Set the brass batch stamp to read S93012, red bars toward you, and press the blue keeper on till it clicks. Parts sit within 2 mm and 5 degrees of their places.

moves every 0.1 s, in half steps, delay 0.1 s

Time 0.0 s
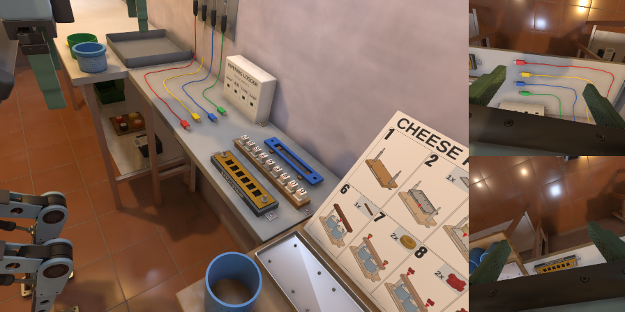C540 R446549346500600500455500589110e417515277 L449554441500600500453500588110e389525481

hold
B501499505
B505495519
B510490537
B515486552
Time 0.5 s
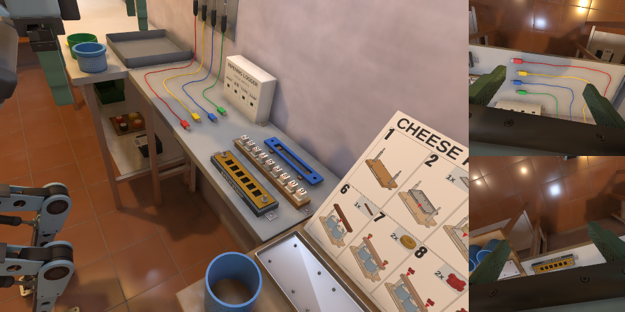C540 R448549349500600500451500587110e420515279 L448553445500600500450500587110e387525482

B518483560
B519482563
B517484561
B514487552
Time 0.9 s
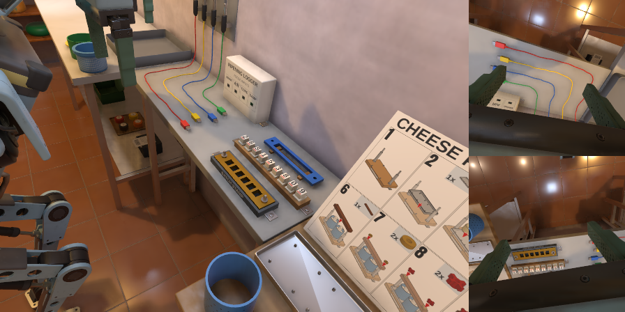C540 R463549367500600500436500577110e445515291 L445554460500600500435500576110e378525486

B510490537
B505495519
hold
hold
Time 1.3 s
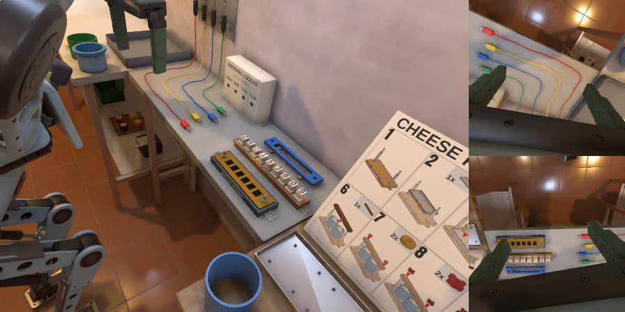C540 R468550377499600500429500571110e461515302 L441554468500600500428500570110e371525488

hold
hold
R504502500500502500460
R509508507500516500460
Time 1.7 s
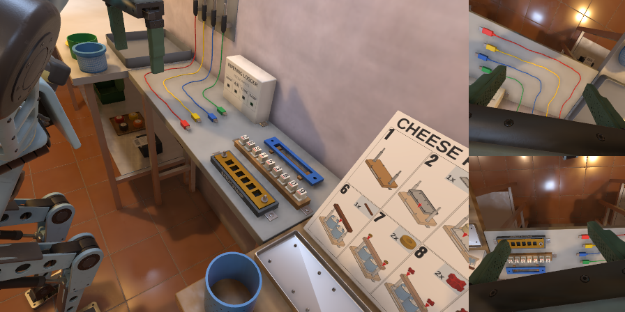C540 R468549376500600500430500571108e460515302 L441554468500600500428500570110e371525488

R519518514500528500460
R532528521500534500460
R542536526500536500461
R547540531500536500500e528504527
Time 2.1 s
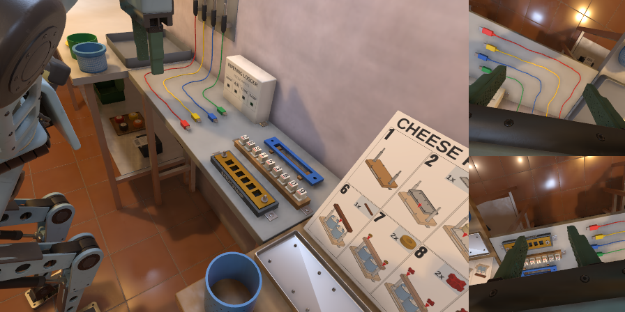C540 R474555381500600500449500586043e461513306 L441554468500600500428500570110e371525488

R551542533500536500500e535508529
R553544535502536500500e533508531
R551544535502536498500e535510531
R551544533500536498500e533508533
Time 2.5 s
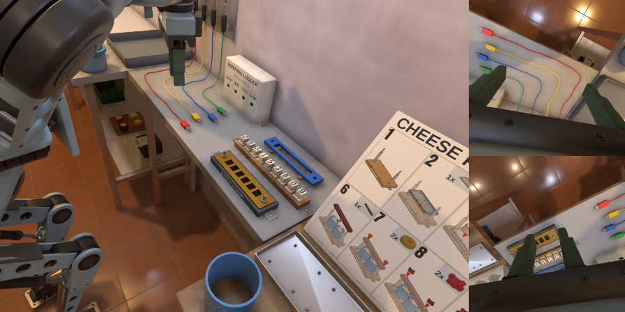C540 R484564387499600500471500596033e467515311 L441554468500600500428500570110e371525488

R553544533500536500500e533510535
R551544535500536500500e535516535
R551546535502536500500
R551544535502534498500e525508538
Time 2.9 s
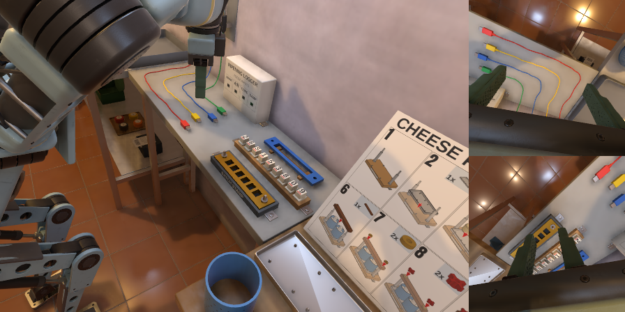C540 R495574394499600500498500600033e475517319 L441554468500600500428500570110e371525488

R551544533500534498500e530516539
R551546533500536500500e534524539
R551546533502536500500e535530537
R549548533500536500500e530526539
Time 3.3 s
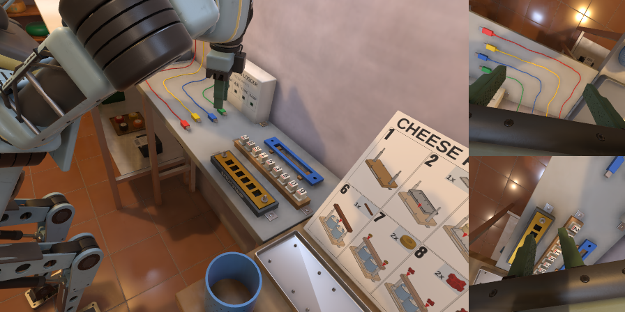C540 R507584401499600500525500597033e481521327 L441554468500600500428500570110e371525488

R547550533500536500500e528526541
R545550530502534498500e527530537
R544550528502534498500e523528536
R536548523500536500500e521526532
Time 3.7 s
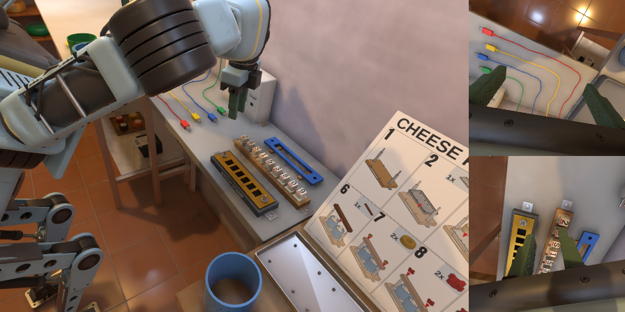C540 R518596409500600500553500585033e489528338 L441554468500600500428500570110e371525488

R528546521500536500500e520528526
R521540514500534500500e514522519
R515536509500536500500e509516515
R507526507502536498500e508514505
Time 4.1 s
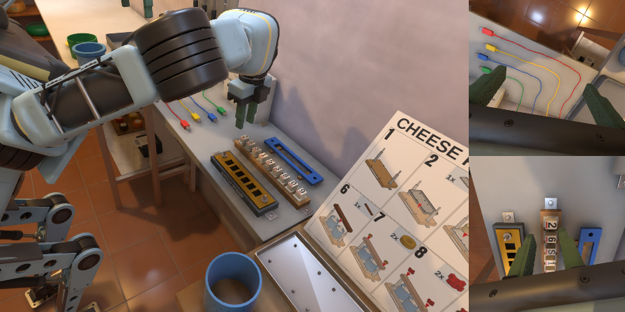C540 R523605412499600500574501568033e492533343 L441554468500600500428500570110e371525488

R504520502500532498500e508516499
R502510500500520500500e506512497
R500504500
hold
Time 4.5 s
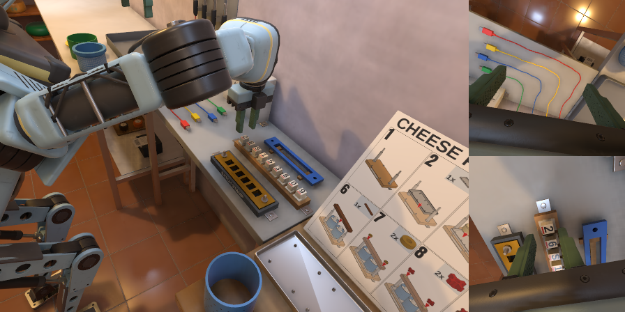C540 R523608412500600500584500555033e493536343 L441554468500600500428500570110e371525488

hold
hold
R502516500
R504532500
R504540498
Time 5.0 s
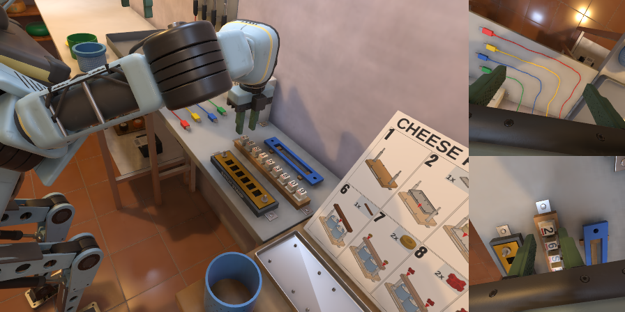C540 R524611412500600500583500555033e494537344 L441554468500600500428500570110e371525488

R502536498
R500526500
R500516500
R500508502
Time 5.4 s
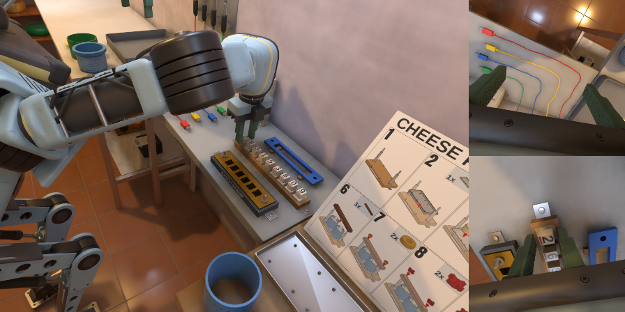C540 R524617412500600500583500555033e495539344 L441554468500600500428500570110e371525488

hold
hold
R500500500
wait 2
R500500500500502502468
hold
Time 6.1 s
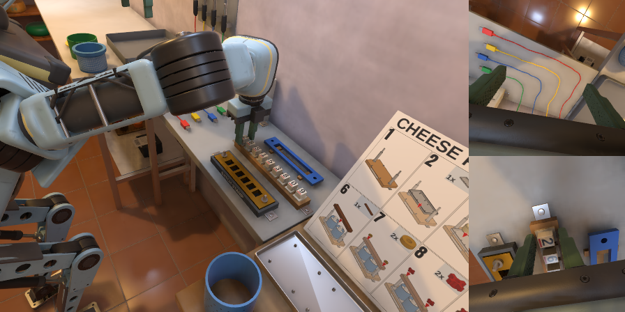C540 R524618412499600500584501555032e495539345 L441554468500600500428500570110e371525488

R500500500500500500500
hold
hold
hold
R500488500
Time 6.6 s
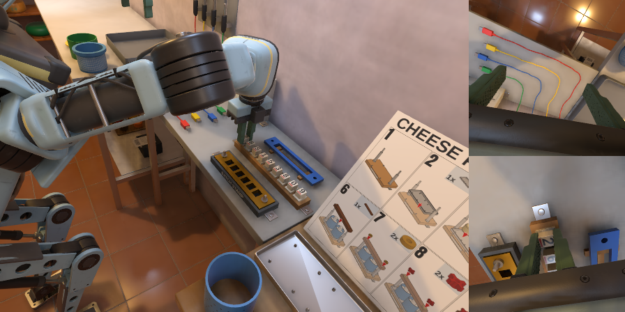C540 R524618412499600500584500555019e495539345 L441554468500600500428500570110e371525488

R500468500
R501450488
R503440464
R508452438
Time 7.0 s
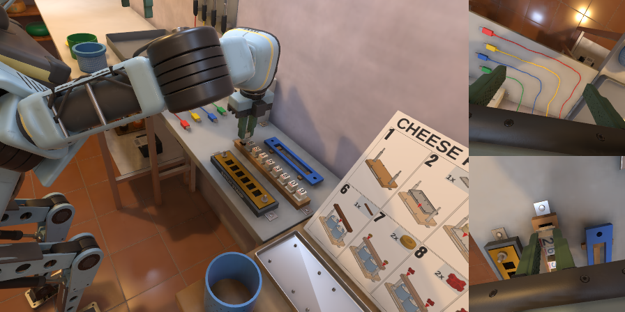C540 R524610411500600500584500555019e493536340 L441554468500600500428500570110e371525488

R512478417
R513496403
R514502399
R513500401
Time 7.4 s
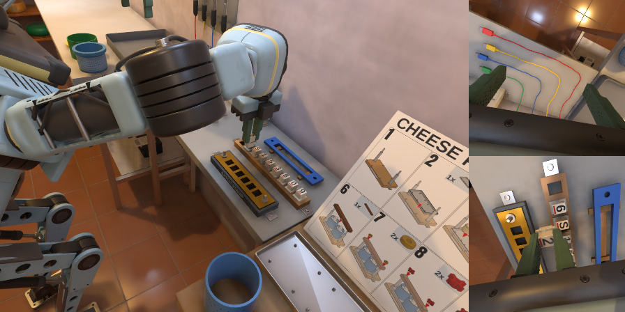C540 R526605395499600500584500555019e492537326 L441554468500600500428500570110e371525488

R513500401
R513502405
R512506415
R510516437
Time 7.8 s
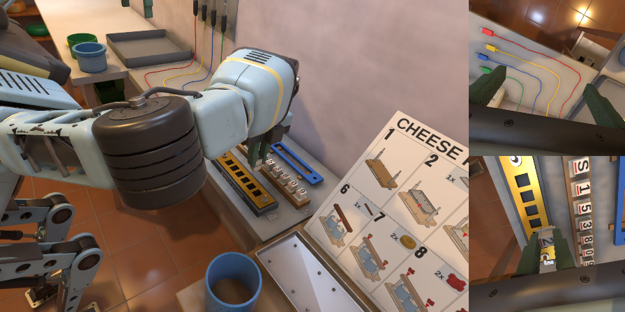C540 R529606371499600501584500555019e487549304 L441554468500600500428500570110e371525488

R505530464
R503532484
R502522496
R500512500500500498500
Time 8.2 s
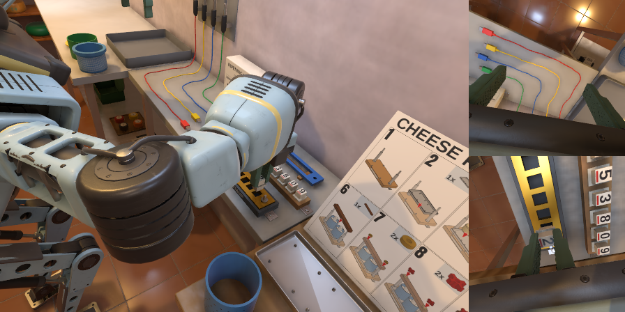C540 R530611364499600500584501555019e487554300 L441554468500600500428500570110e371525488

R500506500
hold
hold
hold
hold
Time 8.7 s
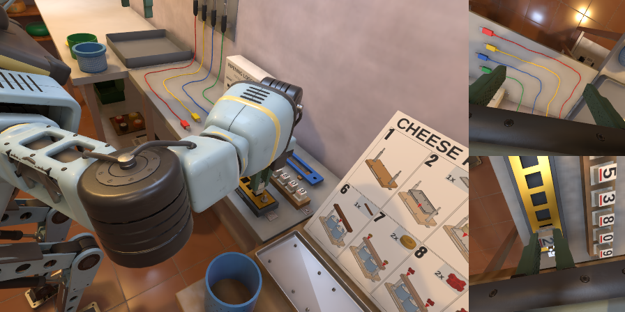C540 R530613364500600500584500555019e487555300 L441554468500600500428500570110e371525488

R500502500
R500504500500500502500
R500506500
R500508502
R500512500
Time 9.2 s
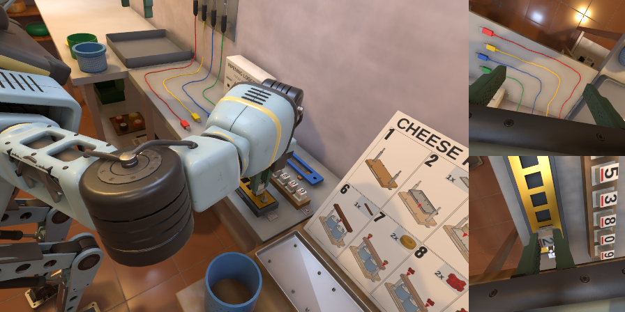C540 R530614364499600500584501555019e487554300 L441554468500600500428500570110e371525488

R500516500
R500516500
R500512500
hold
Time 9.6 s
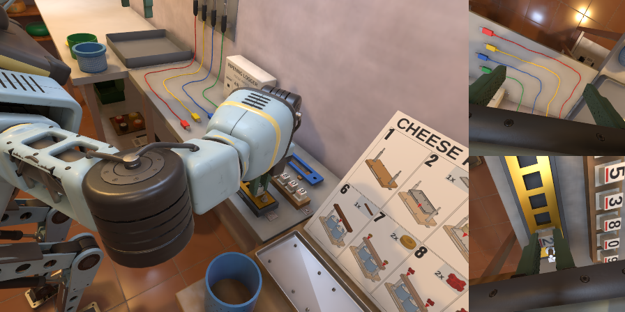C540 R530617364499600500584501555019e487555300 L441554468500600500428500570110e371525488

hold
R500502500500500500513
hold
hold
hold
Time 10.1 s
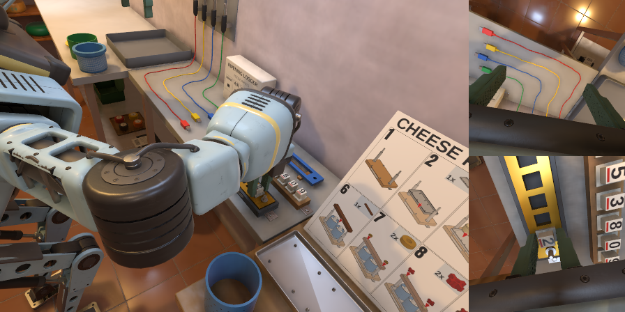C540 R530617364499600500584501555032e487555300 L441554468500600500428500570110e371525488

R500496500
R500476502
R501456510e501484508
R508460543e512458541
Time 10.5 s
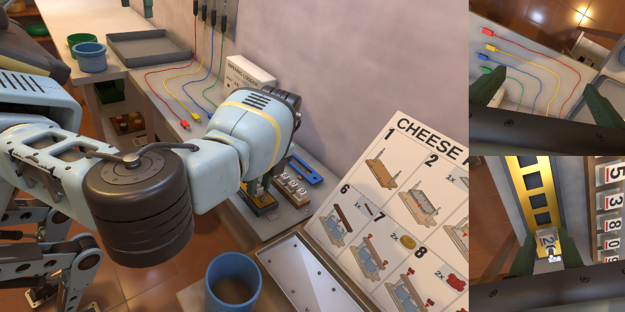C540 R530614364499600500584501555032e487554301 L441554468500600500428500570110e371525488

R515476576
R517492596
R517500598
R514508590
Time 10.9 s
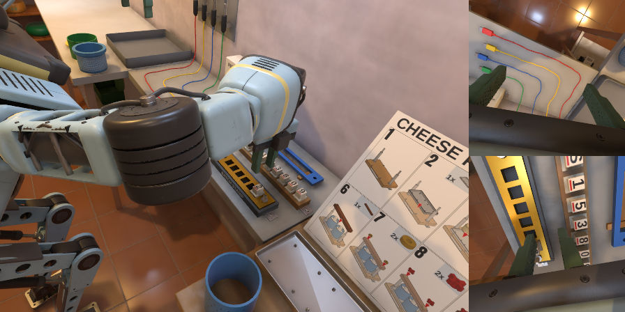C540 R533609378499600499584501555032e491544314 L441554468500600500428500570110e371525488

R511516575
R508530545
R504538516
R504530502
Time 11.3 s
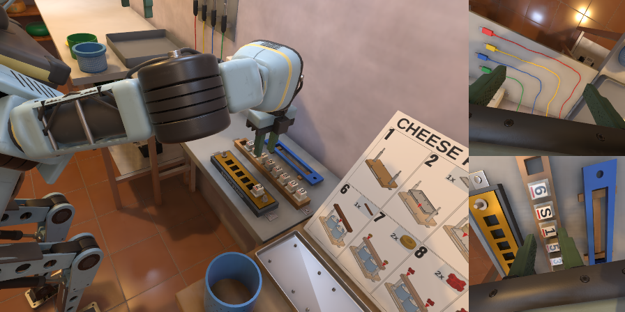C540 R535613394499600499584501555032e494541331 L441554468500600500428500570110e371525488

R500518500
R500510500
hold
hold
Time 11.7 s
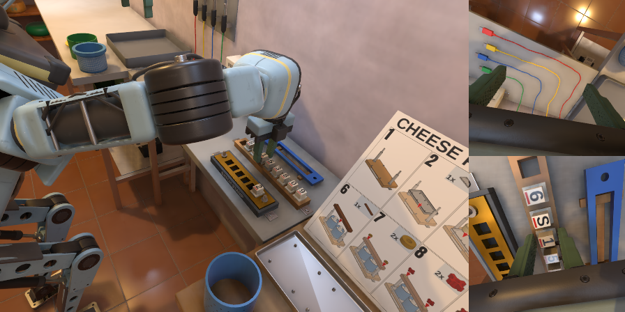C540 R536618394499600500584501555032e495542332 L441554468500600500428500570110e371525488

hold
hold
R500500500500500500468
hold
hold
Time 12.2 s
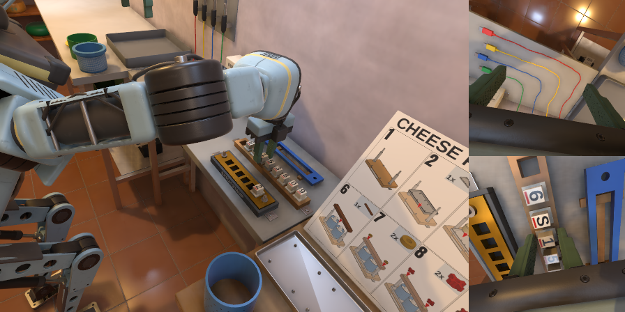C540 R536618394499600500584501555024e495542332 L441554468500600500428500570110e371525488

hold
hold
hold
R500488500
R498468500
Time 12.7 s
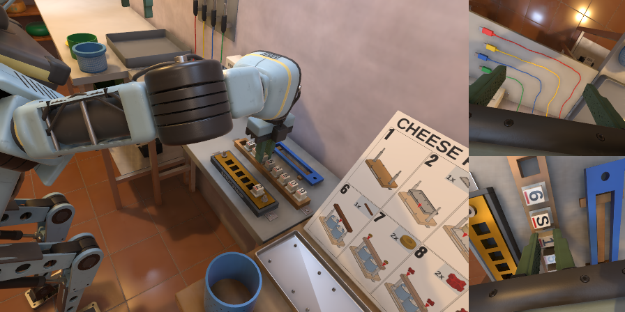C540 R536617394499600500584501555019e495542332 L441554468500600500428500570110e371525488

R495450487
R489440467
R481452442
R473476419
